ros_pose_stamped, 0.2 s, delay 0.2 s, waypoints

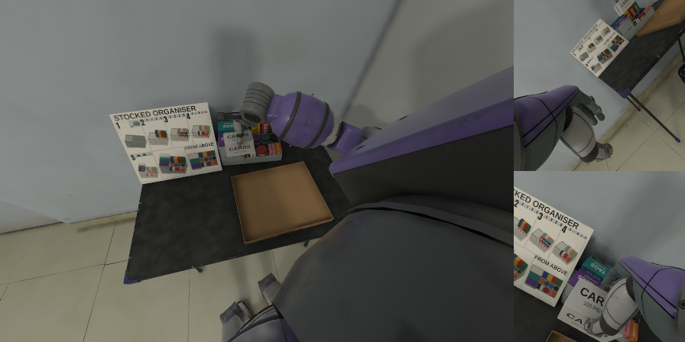R 473 -240 993, 6 15 -99, 93 -37 0, 33, tips 15 13 124, 15 79 125, 7 44 64, -10 42 56. L 176 455 881, 27 3 -96, -81 54 -21, 40, tips 15 -19 124, 24 -74 125, 6 -75 125, -10 -40 66. Base. Head -35 55. Camera 73 -41 1416, 47 -33 -82, -57 -82 0
right_pose: {position: {x: 0.4734, y: -0.2397, z: 0.9930}, orientation: {x: -0.826, y: -0.558, z: -0.066, w: 0.044}}
right_gripper: {position: 0.0335}
right_thumb: {thumb_x: 0.0155, thumb_y: 0.0131, thumb_z: 0.1241}
right_index: {index_x: 0.0145, index_y: 0.0787, index_z: 0.1252}
right_middle: {middle_x: 0.0066, middle_y: 0.0444, middle_z: 0.0635}
right_ring: {ring_x: -0.0099, ring_y: 0.0424, ring_z: 0.0563}
left_pose: {position: {x: 0.1760, y: 0.4553, z: 0.8811}, orientation: {x: -0.476, y: 0.869, z: -0.051, w: 0.127}}
left_gripper: {position: 0.0402}
left_thumb: {thumb_x: 0.0153, thumb_y: -0.0194, thumb_z: 0.1240}
left_index: {index_x: 0.0239, index_y: -0.0744, index_z: 0.1250}
left_middle: {middle_x: 0.0062, middle_y: -0.0749, middle_z: 0.1250}
left_ring: {ring_x: -0.0100, ring_y: -0.0401, ring_z: 0.0661}
base: {forward: 0.0000, left: 0.0000, turn_left: 0.000}
head: {pan: -0.610, tilt: 0.961}

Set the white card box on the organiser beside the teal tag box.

right_pose: {position: {x: 0.6058, y: -0.2838, z: 1.0211}, orientation: {x: -0.845, y: -0.529, z: -0.066, w: 0.040}}
right_gripper: {position: 0.0184}
right_thumb: {thumb_x: 0.0160, thumb_y: 0.0224, thumb_z: 0.1233}
right_index: {index_x: 0.0160, index_y: 0.0702, index_z: 0.1245}
right_middle: {middle_x: 0.0066, middle_y: 0.0445, middle_z: 0.0634}
right_ring: {ring_x: -0.0099, ring_y: 0.0416, ring_z: 0.0569}
left_pose: {position: {x: 0.1756, y: 0.4555, z: 0.8814}, orientation: {x: -0.476, y: 0.869, z: -0.052, w: 0.126}}
left_gripper: {position: 0.0401}
left_thumb: {thumb_x: 0.0152, thumb_y: -0.0195, thumb_z: 0.1240}
left_index: {index_x: 0.0233, index_y: -0.0752, index_z: 0.1248}
left_middle: {middle_x: 0.0061, middle_y: -0.0762, middle_z: 0.1248}
left_ring: {ring_x: -0.0100, ring_y: -0.0400, ring_z: 0.0662}
base: {forward: -0.0006, left: -0.0001, turn_left: 0.000}
